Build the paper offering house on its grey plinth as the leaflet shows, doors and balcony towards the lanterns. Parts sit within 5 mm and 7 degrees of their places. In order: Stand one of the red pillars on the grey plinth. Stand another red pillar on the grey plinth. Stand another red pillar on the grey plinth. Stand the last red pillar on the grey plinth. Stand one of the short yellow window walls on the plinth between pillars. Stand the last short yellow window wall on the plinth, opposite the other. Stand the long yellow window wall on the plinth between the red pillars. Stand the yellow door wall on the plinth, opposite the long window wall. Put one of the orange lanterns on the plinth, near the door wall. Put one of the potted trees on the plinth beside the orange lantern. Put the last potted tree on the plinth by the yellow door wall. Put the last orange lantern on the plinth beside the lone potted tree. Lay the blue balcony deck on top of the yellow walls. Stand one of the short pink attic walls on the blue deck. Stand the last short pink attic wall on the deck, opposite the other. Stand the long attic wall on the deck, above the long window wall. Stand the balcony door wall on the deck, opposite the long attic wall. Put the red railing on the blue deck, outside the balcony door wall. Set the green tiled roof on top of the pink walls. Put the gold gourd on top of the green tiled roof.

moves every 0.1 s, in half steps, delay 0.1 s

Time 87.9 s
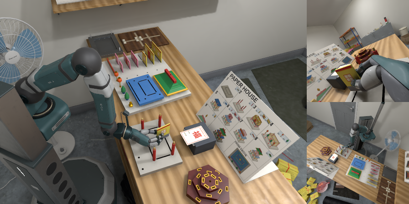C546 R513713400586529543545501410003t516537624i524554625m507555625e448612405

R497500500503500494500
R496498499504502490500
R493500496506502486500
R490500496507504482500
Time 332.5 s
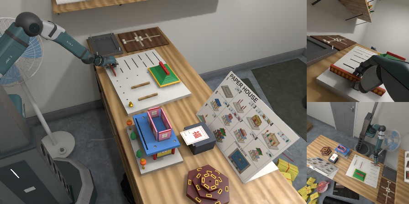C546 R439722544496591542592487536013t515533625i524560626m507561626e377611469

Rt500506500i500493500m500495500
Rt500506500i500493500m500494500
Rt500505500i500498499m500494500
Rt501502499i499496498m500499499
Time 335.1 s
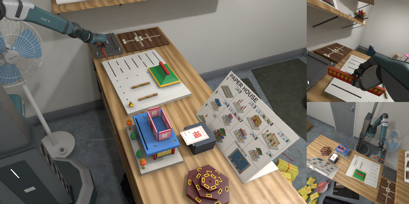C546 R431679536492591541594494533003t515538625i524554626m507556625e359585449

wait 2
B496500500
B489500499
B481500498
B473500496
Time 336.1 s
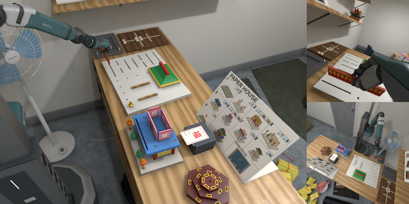C546 R440679517492591541595494531003t515538625i524554626m507556625e368585429

B441501492
B436501491
B433501493
B430500493
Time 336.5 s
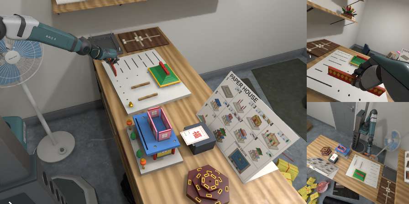C546 R453679491493591541596494529003t515538625i524554626m507556625e379585403

B428501492
B427501491
B428501492
B429500493
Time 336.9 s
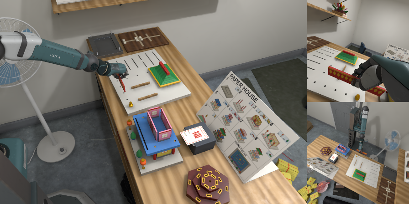C546 R467679459494591541596494527003t515538625i524554626m507556625e390585373

B432500492
B434501491
B437501491
B442500494
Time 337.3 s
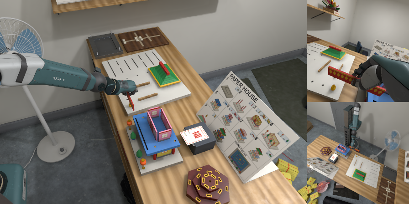C546 R480679429495591541597494524003t515538625i524554626m507556625e401585345

B448500496
B454500494
B460500494
B467500496
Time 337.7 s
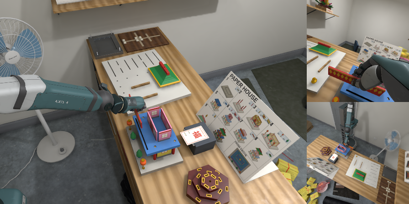C546 R488679406496591541597494523003t515538625i524554626m507556625e407585326

B475500497
B483500498
B491500499
hold
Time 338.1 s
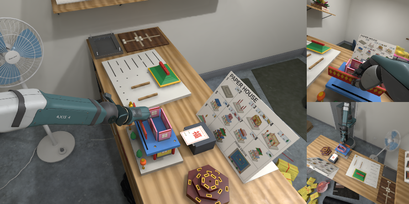C546 R492679396496591541597494522003t515538625i524554626m507556625e410585318

hold
hold
hold
R501510496
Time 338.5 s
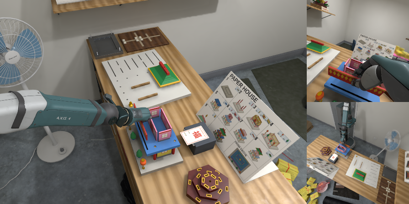C546 R492679396496591541597494522003t515538625i524554626m507556625e410585318

R500524494
R501540490
R503548489500502500500
R503544492
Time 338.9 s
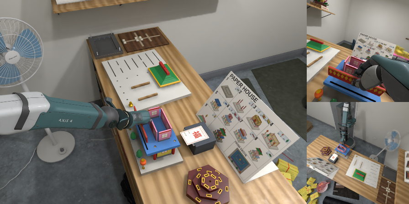C546 R492685394497591541598494521003t515538625i524554626m507556625e413587320

R501532496
R500516497
hold
R501500499
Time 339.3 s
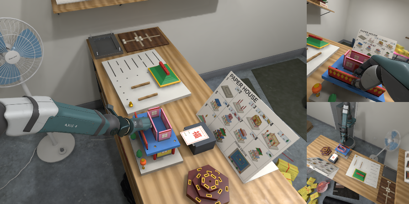C546 R492691394497591541598494521003t515538625i524554626m507556625e414589321

hold
hold
hold
hold
R501500499
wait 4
R499502501
R499508501
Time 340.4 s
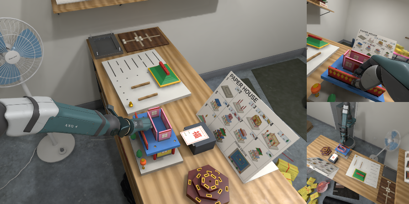C546 R492691393497591541598494521003t515538625i524554626m507556625e415589321

R500514500
hold
hold
hold
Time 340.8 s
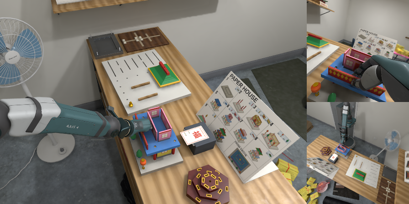C546 R492693393497591541598494521003t515538625i524554626m507556625e415590321

R499508499
R500516500
R500512500
hold
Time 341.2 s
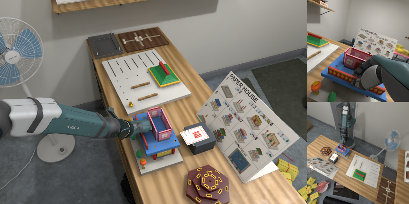C546 R492695393497591541598494521003t515538625i524554626m507556625e416591322

hold
hold
R497502500t501502499
Rt500501500i500499500
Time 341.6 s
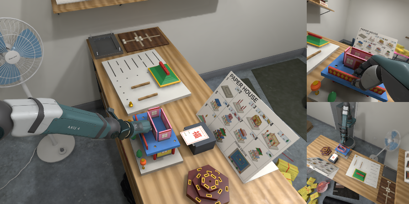C546 R492695393497591541598494521003t515538624i524554626m507556625e416590322

Rt500499500i500501500m500501500
R500498500t500497500i500504500m500504500
R500484500t500495500i500506500m500506500
R500464500499498499500t500496500i500506500m500504500
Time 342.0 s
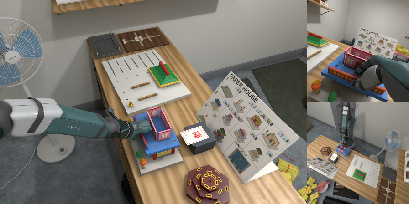C546 R492695393497591541598494521007t515536624i524557626m507558625e416590322

R503438506m500501500
R508424517496494499500t500496500i500505499m500503500
R521428541490488499500t501492500i500508499m500507500
R532444564483480497500
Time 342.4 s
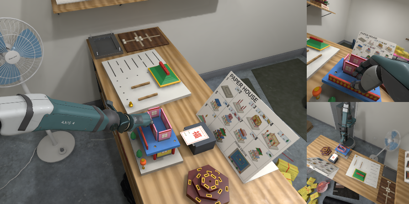C546 R493682396496592539597494524016t514531625i524563625m507562625e412587320

R539468579480476497500
R542488585480474494500
R544502586480474494500
R542512588480474494500
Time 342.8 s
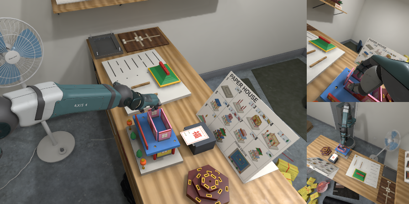C546 R502676412493597524591496542028t515525624i524569625m507568625e421598330

R541524584483474494500
R537532576486476494500
R524536552490484496500
R513534527497492497500
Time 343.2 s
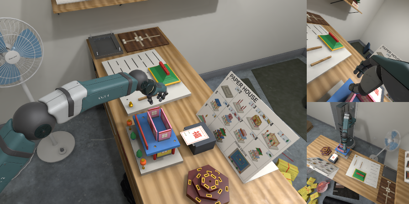C546 R510682428493599509581501558028t515525624i524569625m507568625e430619343

R504518510
R500504503501500499500
R500500500
hold
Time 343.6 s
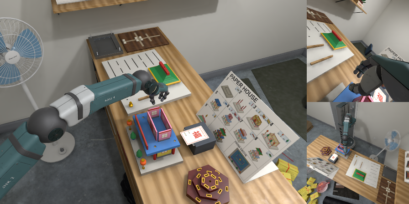C546 R511685430494599508580500560028t515525624i524569625m507568625e431622344

hold
B504500499
B511500497
B520500494
B528500492
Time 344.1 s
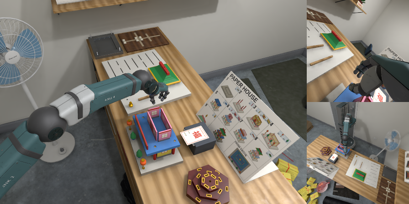C546 R511685432494599509581500559028t515525624i524569625m507568625e430622347

B535500490
B542499487
B549499485
B555499485
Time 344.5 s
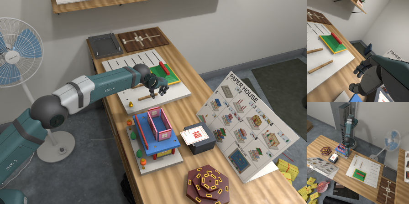C546 R512685442494599509583500556028t515525624i524569625m507568625e428621362

B559499485
B564499482
B567499481
B570499480
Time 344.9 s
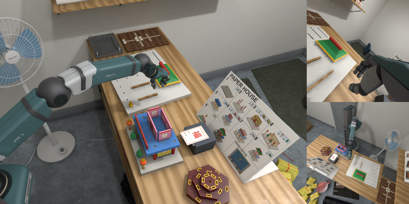C546 R514685461494599509585500552028t515525624i524569625m507568625e426622386

B572499480
R501500499 B573499479
B572498479
B570498479
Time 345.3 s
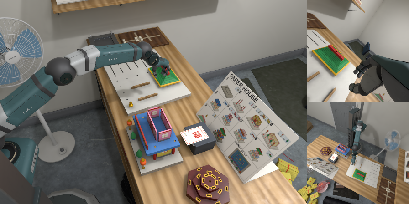C546 R517685483495599509588500547028t515525624i524569625m507568625e424622413

B568499482
R499500501 B565499484
B561499482
B556499483
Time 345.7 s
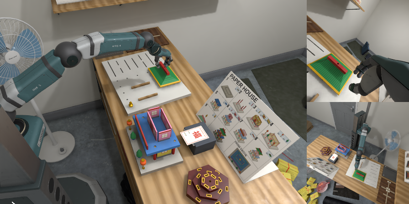C546 R521685502496599509591500542028t515525624i524569625m507568625e425622437

B550499486
B544499488
B537499490
B529500493
